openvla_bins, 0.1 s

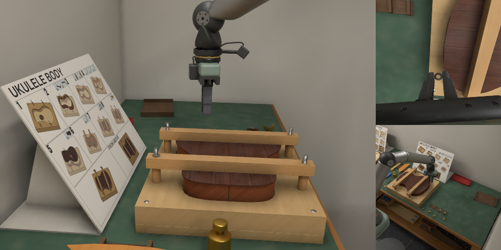R 47 -42 974, -1 95 31, 9 31 -95, 15. Base. Camera 398, 1 -95 -31

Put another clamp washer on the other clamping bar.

112 128 113 128 123 126 22 128 128 128
